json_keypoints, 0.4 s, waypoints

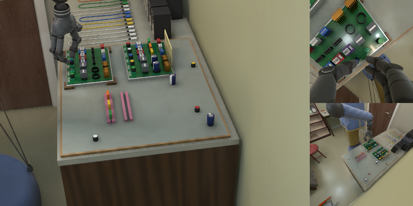R 516 19 82, -1 -1 -100, -59 -81 2, 21, tips 0 -23 177, 15 21 178, -15 21 178. Base. Camera 878 -1715 1112, -1 81 -59, 100 0 -3
{"arm": {"points": [517.4, 20.6, 201.9, 528.2, 35.8, 81.6, 503.8, 2.6, 82.3], "thumb": [0.0, -22.6, 177.0], "index": [15.2, 21.1, 178.0], "middle": [-15.2, 21.2, 178.2]}, "base": [0.0, 0.0, 0.000]}

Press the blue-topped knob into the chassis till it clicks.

{"arm": {"points": [511.8, 14.0, 187.5, 523.7, 30.0, 67.3, 499.0, -3.6, 67.6], "thumb": [0.0, -23.1, 177.0], "index": [15.2, 21.4, 178.0], "middle": [-15.2, 21.9, 178.2]}}
